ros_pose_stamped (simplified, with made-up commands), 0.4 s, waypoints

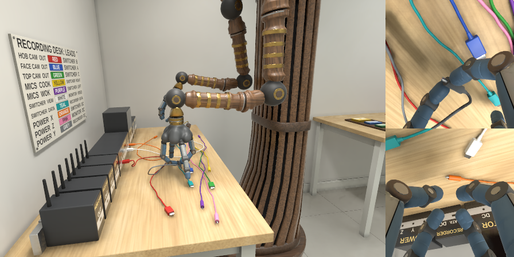R 500 -328 130, 43 0 -90, 78 50 37, 33, tips 0 -27 179, 26 0 179, 0 26 179, -26 0 179. L 470 255 43, 0 0 -100, -98 -21 0, 8, tips 0 14 162, 116 0 177, 0 -14 164, -119 0 176. Base. Camera 535 1170 436, -14 -96 -25, -99 15 -3
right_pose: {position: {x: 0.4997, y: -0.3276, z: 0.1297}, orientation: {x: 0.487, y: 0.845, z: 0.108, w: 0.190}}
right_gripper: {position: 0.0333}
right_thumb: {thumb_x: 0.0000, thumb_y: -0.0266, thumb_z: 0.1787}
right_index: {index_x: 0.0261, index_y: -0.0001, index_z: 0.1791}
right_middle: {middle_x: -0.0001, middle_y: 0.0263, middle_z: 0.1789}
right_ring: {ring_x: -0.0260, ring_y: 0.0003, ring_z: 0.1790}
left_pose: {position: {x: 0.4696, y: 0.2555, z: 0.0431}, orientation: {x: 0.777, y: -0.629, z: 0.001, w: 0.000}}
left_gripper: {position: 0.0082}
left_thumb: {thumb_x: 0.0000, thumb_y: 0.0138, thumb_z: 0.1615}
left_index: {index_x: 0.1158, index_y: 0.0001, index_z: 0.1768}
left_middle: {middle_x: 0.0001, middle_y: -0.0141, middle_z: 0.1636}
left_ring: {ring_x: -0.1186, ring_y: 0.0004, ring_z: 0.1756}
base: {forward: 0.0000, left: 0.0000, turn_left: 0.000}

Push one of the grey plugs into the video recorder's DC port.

right_pose: {position: {x: 0.4995, y: -0.3276, z: 0.1296}, orientation: {x: 0.487, y: 0.845, z: 0.108, w: 0.190}}
right_gripper: {position: 0.0334}
right_index: {index_x: 0.0262, index_y: -0.0001, index_z: 0.1790}
right_middle: {middle_x: 0.0000, middle_y: 0.0256, middle_z: 0.1792}
right_ring: {ring_x: -0.0252, ring_y: -0.0001, ring_z: 0.1786}
left_pose: {position: {x: 0.4625, y: 0.2558, z: 0.0474}, orientation: {x: 0.814, y: -0.580, z: 0.003, w: 0.047}}
left_gripper: {position: 0.0000}
left_thumb: {thumb_x: 0.0000, thumb_y: 0.0077, thumb_z: 0.1575}
left_index: {index_x: 0.1160, index_y: 0.0001, index_z: 0.1767}
left_middle: {middle_x: 0.0000, middle_y: -0.0051, middle_z: 0.1576}
left_ring: {ring_x: -0.1151, ring_y: 0.0004, ring_z: 0.1772}
base: {forward: 0.0001, left: 0.0000, turn_left: 0.000}
